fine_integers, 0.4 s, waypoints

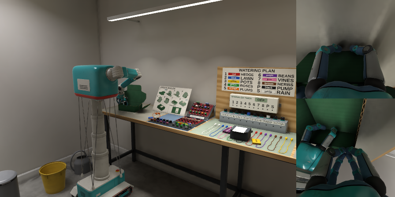R 403 116 938, 19 39 -90, -84 54 5, 4, tips 0 -9 123, 7 0 123, 0 8 124, -9 0 124. L 482 134 867, 1 -10 -100, 64 77 -7, 33, tips 0 23 123, 21 0 122, 0 -24 122, -23 0 122. Base. Camera -1204 -1672 1454, 75 63 -20, 64 -77 -2
40256,11617,93765,-13099,24185,3610,410,0,-913,12342,750,0,12325,0,838,12435,-879,0,12368,48153,13352,86699,10494,29125,-1393,3316,0,2290,12259,2118,0,12188,0,-2366,12197,-2303,0,12159,0,0,0

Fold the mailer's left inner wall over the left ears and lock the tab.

38256,9589,96103,-13247,24186,3539,292,0,-834,12305,3077,0,13095,0,738,12336,-879,0,12308,48190,13382,90664,9521,29838,-251,5559,0,3490,12313,3372,0,12259,0,-3440,12264,-3437,0,12305,-2,0,1
